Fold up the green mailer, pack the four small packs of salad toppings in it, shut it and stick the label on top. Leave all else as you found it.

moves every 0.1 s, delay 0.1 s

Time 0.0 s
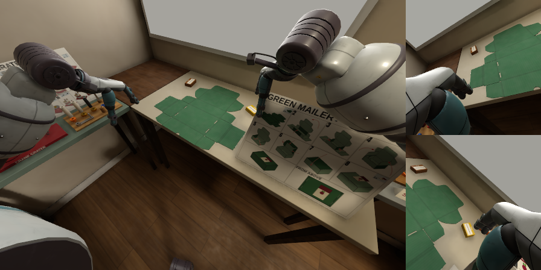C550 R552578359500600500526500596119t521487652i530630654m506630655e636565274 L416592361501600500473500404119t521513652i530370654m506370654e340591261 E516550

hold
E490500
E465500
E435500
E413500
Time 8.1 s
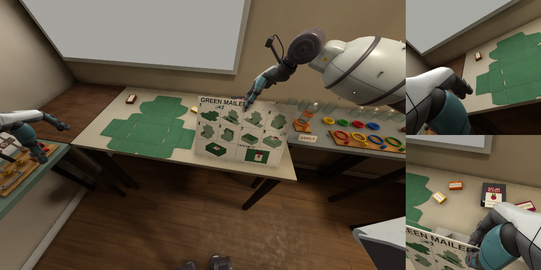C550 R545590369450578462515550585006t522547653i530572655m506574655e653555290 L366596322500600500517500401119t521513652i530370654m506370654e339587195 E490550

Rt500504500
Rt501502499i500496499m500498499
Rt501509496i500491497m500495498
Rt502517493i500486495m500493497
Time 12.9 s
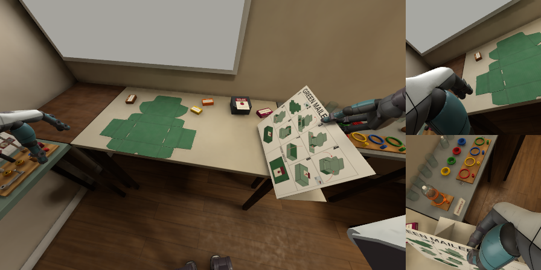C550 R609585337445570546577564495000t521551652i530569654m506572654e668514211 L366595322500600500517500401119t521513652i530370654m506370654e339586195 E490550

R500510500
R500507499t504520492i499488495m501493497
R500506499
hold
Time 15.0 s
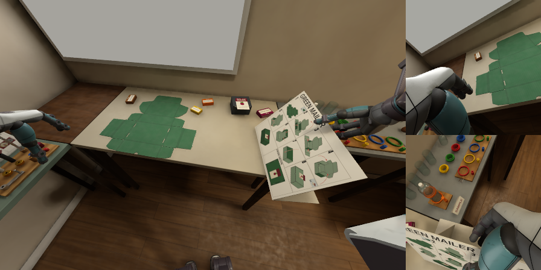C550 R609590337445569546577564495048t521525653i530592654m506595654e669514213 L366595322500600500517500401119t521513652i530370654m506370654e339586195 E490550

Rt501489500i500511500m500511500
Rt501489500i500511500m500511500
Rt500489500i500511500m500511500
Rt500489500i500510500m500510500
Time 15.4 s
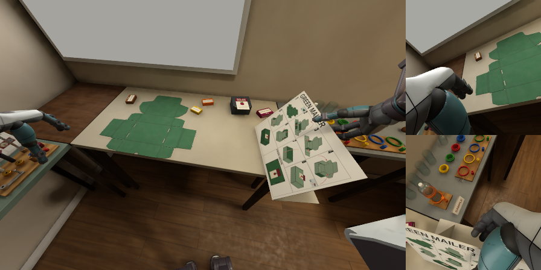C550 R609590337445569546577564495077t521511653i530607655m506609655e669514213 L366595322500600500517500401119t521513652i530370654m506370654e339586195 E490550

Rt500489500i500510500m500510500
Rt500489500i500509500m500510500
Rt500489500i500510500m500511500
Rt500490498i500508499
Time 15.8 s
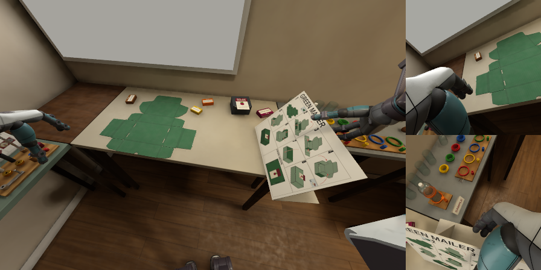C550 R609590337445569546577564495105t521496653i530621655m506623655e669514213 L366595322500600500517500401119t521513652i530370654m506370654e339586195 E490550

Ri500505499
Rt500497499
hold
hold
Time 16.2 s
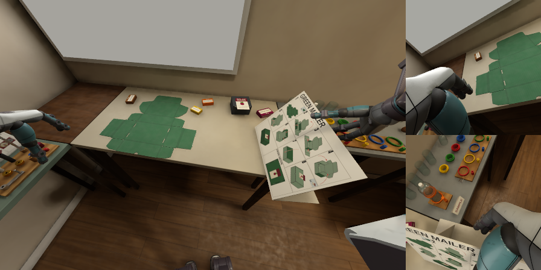C550 R609590337445570546577564495119t521486652i530628654m506630655e669514213 L366595322500600500517500401119t521513652i530370654m506370654e339586195 E490550

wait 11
R502497500
R508486500
R515474499e498499486
R518468499
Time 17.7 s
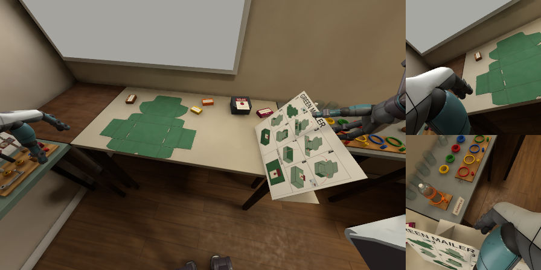C550 R611588337445569546577564495119t521486652i530629654m506630655e668514211 L366595322500600500517500401119t521513652i530370654m506370654e339586195 E490550

R515467502501498499500
R500470511503490493500
R481474521506481487500
R464482530509475483500
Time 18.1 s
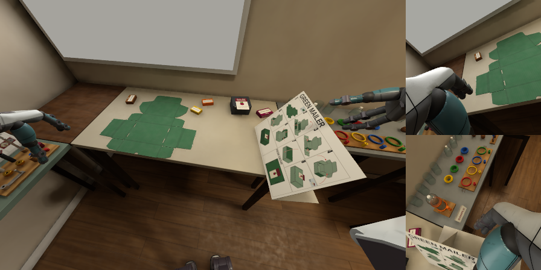C550 R616574339445571544579561501119t521486652i530630654m506630655e668514209 L366596322500600500517500401119t521513652i530370654m506370654e338587196 E490550

R454488534510471481500e508522551
R449492535510469480500e507528559
R448492535511469480500e503530562
R448492534511470481500e500532561
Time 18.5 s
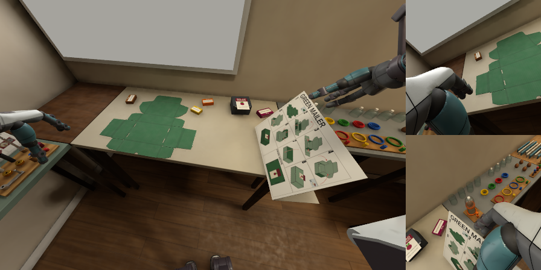C550 R598568351450580532584535541119t521486652i530630654m506630655e671522229 L366596322500600500517500401119t521513652i530370654m506370654e339586195 E490550

R448492533511470481500
R448492533511470480500
R448493533511470480500
R448493533511469481500
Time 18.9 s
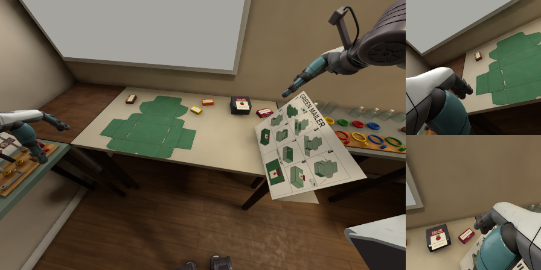C550 R577565365463589526563504578119t521486652i530630654m506630655e668537257 L366595322500600500517500401119t521513652i530370654m506370654e338586195 E490550

R448493532510469481500
R448493531511470481500e474524553
R448493532511470481500e472518550
R448492532511469480500
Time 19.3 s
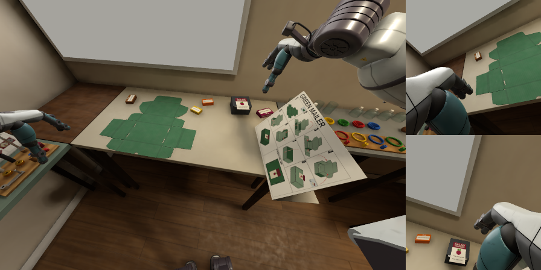C550 R556562378478594526519478596119t521486652i530630654m506630655e658550281 L366596322500600500517500401119t521513652i530370654m506370654e338586195 E490550

R452493529510471482500
R470497518507482489500
R490499507
hold
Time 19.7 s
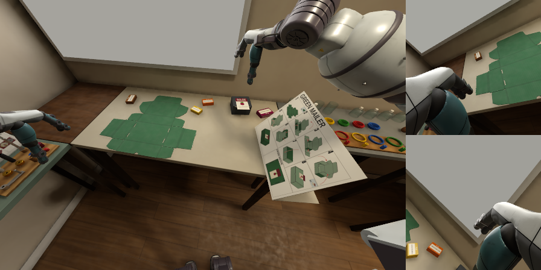C550 R538559390492594532476466591119t521486652i530630654m506630655e647555298 L366596322500600500517500401119t521513652i530370654m506370654e339586195 E490550

hold
hold
R499501500
R498502500
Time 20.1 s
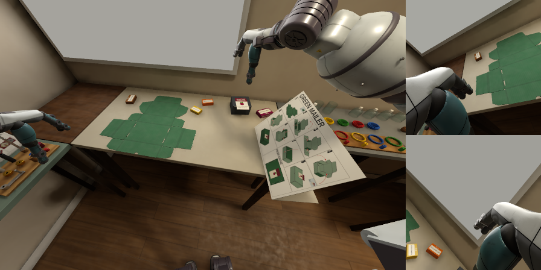C550 R538559390491594533476465591119t521486652i530630654m506630655e647555299 L366596322500600500517500401119t521513652i530370654m506370654e338587196 E490550

hold
hold
R500500500
hold
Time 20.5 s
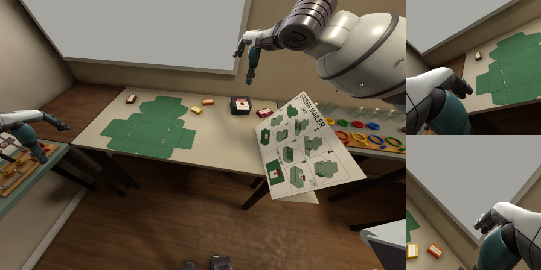C550 R537560390491594533476465591119t521486652i530630654m506630655e647555299 L366596322500600500517500401119t521513652i530370654m506370654e339587195 E490550

hold
hold
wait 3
B498503498
B495507494
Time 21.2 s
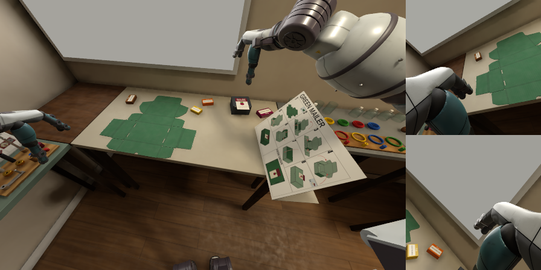C550 R537560390491594533476465591119t521486652i530630654m506630655e647555299 L366596322500600500517500401119t521513652i530370654m506370654e339587195 E490550

B492512489
B489517485
B486523481
B483527478
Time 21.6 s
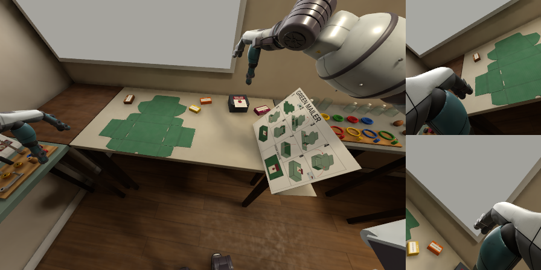C550 R537560390491594533476466591119t521486652i530630654m506630655e647555300 L366596322500600500517500401119t521513652i530370654m506370654e339587195 E490550

B480530474
B478533472
B477536470
B477537468
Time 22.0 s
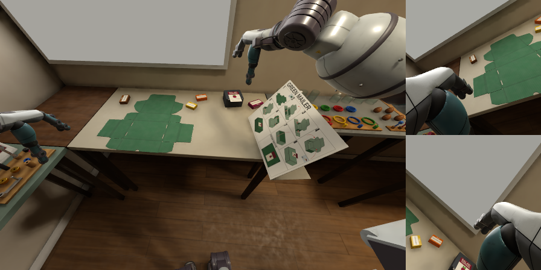C550 R537560390491594533476466591119t521486652i530630654m506630655e647555302 L366596322500600500517500401119t521513652i530370654m506370654e340586195 E490550

B476538467
B476539467
B476538468
B477537469
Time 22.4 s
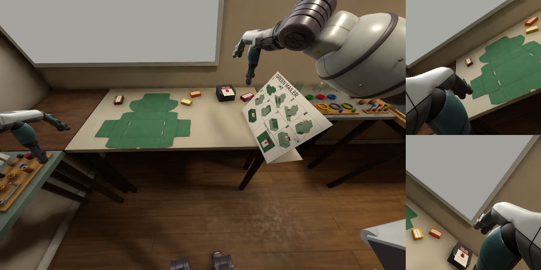C550 R537560390491594533476465591119t521486652i530630654m506630655e648555302 L366596322500600500517500401119t521513652i530370654m506370654e340586195 E490550

B478535470
B480532472
B482528476
B484525479
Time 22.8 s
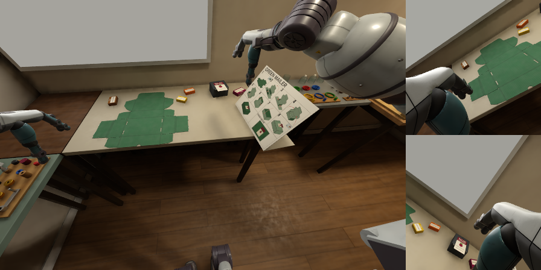C550 R537559390491594533476465591119t521486652i530630654m506630655e648555302 L366596322500600500517500401119t521513652i530370654m506370654e340587196 E490550

B487521483
B490516486
B493510491
B496505495
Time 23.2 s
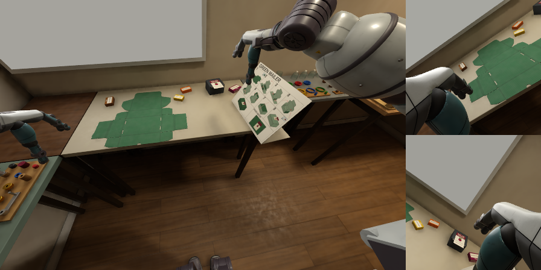C550 R537559390491594533476465591119t521486652i530630654m506630655e648555300 L366596322501600500517500401119t521513652i530370654m506370654e340587196 E490550

hold
hold
hold
hold
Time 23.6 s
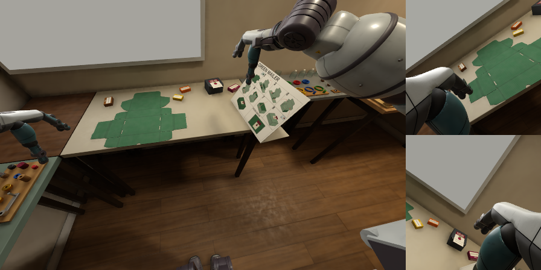C550 R537560390491594533476465591119t521486652i530630654m506630655e647555298 L366596322500600500517500401119t521513652i530370654m506370654e338587195 E490550

hold
hold
hold
hold
hold
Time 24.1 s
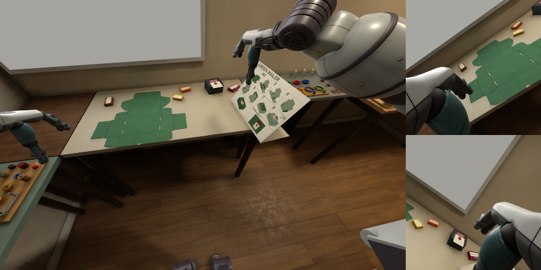C550 R537560390491594533476465591119t521486652i530630654m506630655e647555299 L366596322500600500517500401119t521513652i530370654m506370654e339587195 E490550

hold
hold
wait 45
R475500503501494500500 L496508525503502500500
R449499506501489501500 L492516551506504501500e498502528
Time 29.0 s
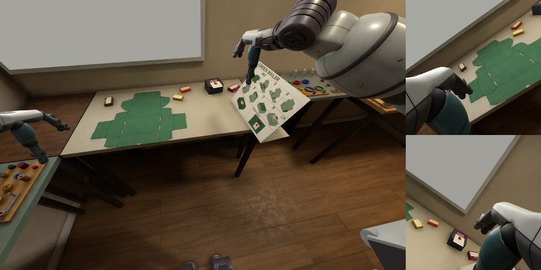C550 R537560390491594533475465590119t521486652i530630654m506630655e647555299 L366596323500600501517501401119t521514652i530370654m506370654e339587196 E490550

R435500509501487501500 L488521564507504501500e503513538
R435500510502487501500 L487522565508504500500e510524540
R437499508502486501500 L489521563509505500500e515529541
R439497505502486502500 L491518561510505501500
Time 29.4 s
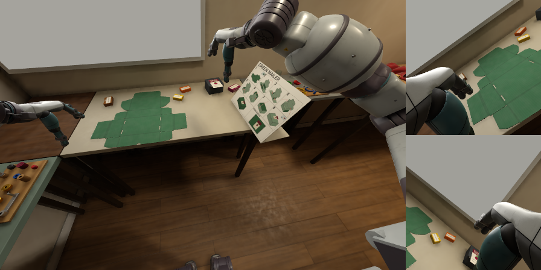C550 R510559393484593533459464584119t521486652i530630654m506630655e634560312 L362604348500600510510510401119t521514652i530370654m506370654e340590209 E490550

R440497505502486502500 L491518561510504501500
R439499506502486502500 L490520562509504501500
R438499508502487502500 L489522563509505501500
R438499508502487502500 L489521563509505502500
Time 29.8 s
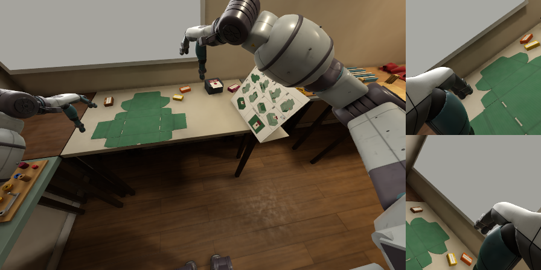C550 R483558396476592530444461573119t521486652i530630654m506630655e616563326 L358612376501598521503521402119t521514652i530370654m506370654e347601229 E490550

R438499508502486502500 L490520563509504502500
R443498507502487502500 L490519562509504501500
R464499504502492501500 L490520562509504501500
L490521562509504501500
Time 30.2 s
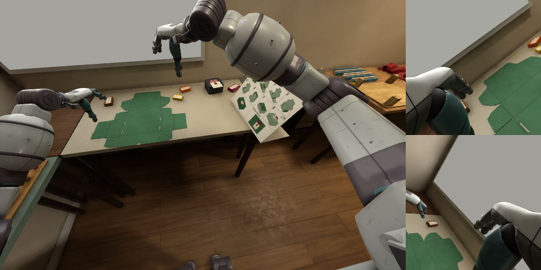C550 R458558398469591527432459560119t521486652i530630654m506630655e597563336 L354621402501595532496532405119t521514652i530370654m506370654e357606248 E490550

L492520562510504502500
R503500500 L493518558509504502500
R501500500500500501500 L495512537506502501500
L497504514
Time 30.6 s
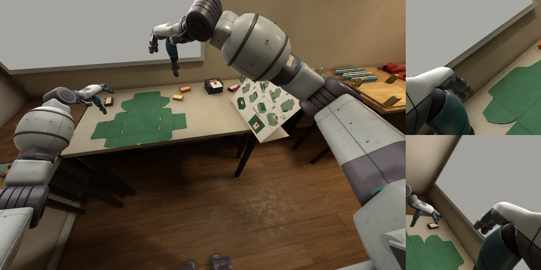C550 R457558398469591528431458559119t521486652i530630654m506630655e594563337 L350628427503591542490542410119t521514652i530370654m506370654e368604270 E490550

hold
hold
hold
hold
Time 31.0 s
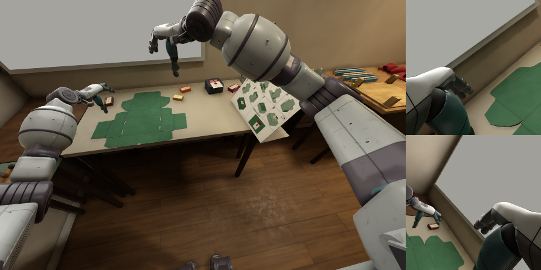C550 R457557398468591528431458559119t521486652i530630654m506630655e595564337 L350629429502590544490544411119t521514652i530370654m506370654e370603273 E490550

R502501502 L501501502
R502500502 L501501502
R502499501
L500500500
